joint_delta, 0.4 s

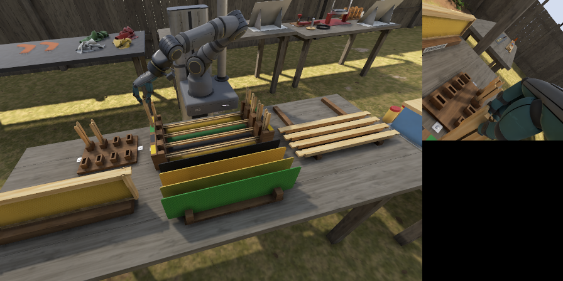R joints -58 47 -109 119 20 43 36, 347 -267 226, 0 -14 -99, 0 -99 14, 5, tips 12 32 105, 19 50 106, 4 49 107. Torso joints 483. Base. Camera 1029 -165 613, -71 16 -69, 24 97 -3

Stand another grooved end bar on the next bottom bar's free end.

R468521491510504520516495t499508497i500497499m500495498 B500500500
